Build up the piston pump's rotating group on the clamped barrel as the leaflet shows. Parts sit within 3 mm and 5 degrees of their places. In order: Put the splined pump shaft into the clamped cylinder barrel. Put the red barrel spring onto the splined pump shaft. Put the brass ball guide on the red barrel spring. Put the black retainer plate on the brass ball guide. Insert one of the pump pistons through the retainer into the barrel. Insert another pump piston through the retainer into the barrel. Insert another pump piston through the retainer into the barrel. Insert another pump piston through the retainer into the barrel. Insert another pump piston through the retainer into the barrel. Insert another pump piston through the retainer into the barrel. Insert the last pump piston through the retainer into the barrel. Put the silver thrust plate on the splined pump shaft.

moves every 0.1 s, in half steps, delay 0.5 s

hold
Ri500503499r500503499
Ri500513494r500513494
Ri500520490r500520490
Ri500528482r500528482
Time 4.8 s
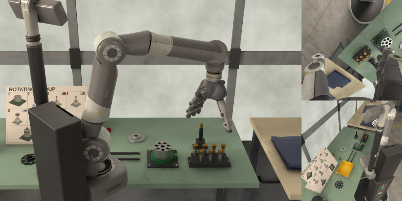C526 R561685592500600500433500574152t500408676i530590678m500590678r470590678e465604570

Ri500522485r500522485
Ri500515489r500515489
Ri500507494r500507494
hold
Rt500501500i500501499m500499500r500501499
R500502504500502500500t500509500m500491500
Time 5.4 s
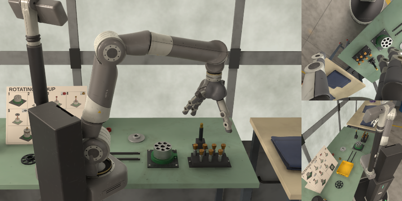C526 R561685592500600500433500574152t500408676i530609669m500590678r470609669e465604570

R500506512500506500500t500512500m500488500
R501512525500514500500t500511500m500489500
R501518537500522500500t500509499m500490499
R502522546500526500500t500508499m500489499
R503524550500528500500t500507500m500489500
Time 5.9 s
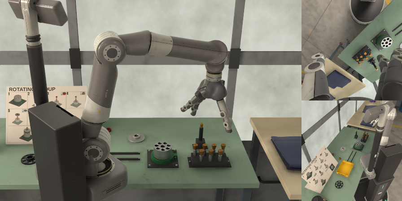C526 R561685592500600500433500574152t500407676i530621661m500590678r470621661e465604570

R502524553500528500500t500507500m500488500
R501526551500528500500t500507500m500488500
R503526550502528499500t500508500m500488500
R502524553502528499500t500508500m500488500
R502524553500528500500t500508500m500488500
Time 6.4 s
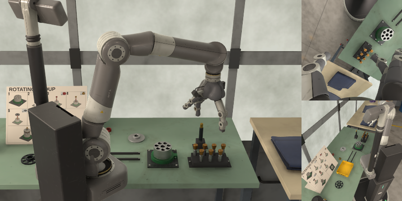C526 R561689602500600500447500585123t500424676i530623659m500570678r470623659e468605571

R502524553500530500500t500509500m500488500
R503524550502530499500t500509500m500490500
R503524550502528499500t500510500m500495500
R501524551502528499500t500510500m500496500
R502526553500528500500t500510500m500498500
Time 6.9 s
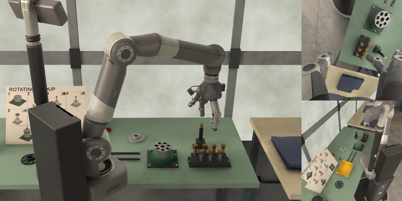C526 R562696616500600500473500596096t500434676i530623659m500553678r470623659e474606575

R502526553500528500500t500511500
R504524552502528499500t500502499m500494499
R503524550502528499500t500511498i500499501m500480496r500499501
R501524551502530499500t500501500i500502498m500499500r500502498
R502524553502530499500t500511499i500500499m500492499r500500499
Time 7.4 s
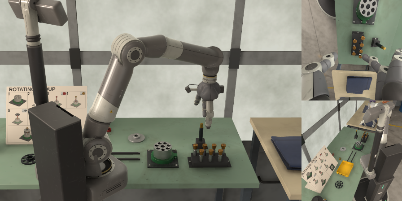C526 R563703630500600500501500600072t500446676i530623659m500542678r470623659e481609580

R501524551500528500500t500501501i500503497m500511502r500503497
R503526550500528500500t500501500i500504496m500508501r500504496
R504526552502528499500i500503497r500503497
R502524553502528499500i500503497r500503497
R501524551500528500500
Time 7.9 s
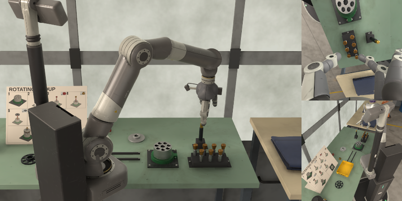C526 R564710645500600500529500596053t500456675i530622659m500532677r470622659e487613588

R501526551500530500500i500503497r500503497
R504526552502530499500
R503524550501528497500i500503497r500503497
R501522547501526497500i500506494r500503497
R501518539502520499500r500503497
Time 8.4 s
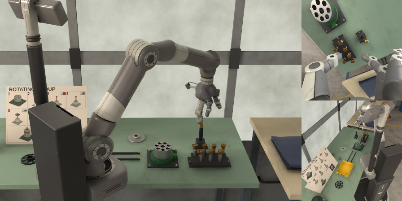C526 R565716657500600500552500586059t500457676i530620661m500540678r470620662e493619596

R501512525500514500500
R503506512500508500500
hold
Rr500506495
hold
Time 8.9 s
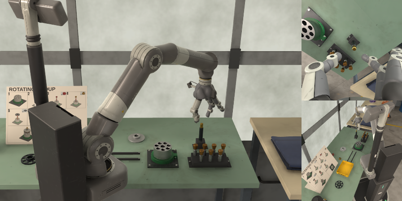C526 R565724673500600500575500567060t500457676i530618663m500540678r470617664e496626607

hold
R499512498t500505500m500495500r500508493
R499526498t500512500m500488500
R499536498m500488500
R500542500t500504500m500498500r500503497
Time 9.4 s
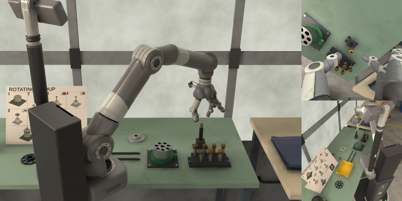C526 R566725675500600500578500563060t500457676i530619662m500540678r470616664e497628609

R500544500t500508498i500504496m500489497r500500499
R500542500t500503500i500506495m500497500r500502498
R499536498t500507499i500505496m500490498r500502498
R500528500t500516496i500502499m500478493r500500499
R500516500t500502500i500503497m500497500r500504496
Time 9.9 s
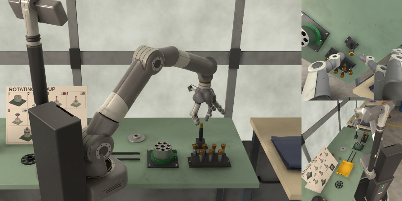C526 R565730675500600500578500563043t500465676i530619662m500531678r470623659e498629610

Rt500498501m500507502r500503497
Rt500494502m500513504r500503497
Ri500505496r500503497
Rt500502501i500503497m500497501r500507494
Rt500504500i500503497m500495500
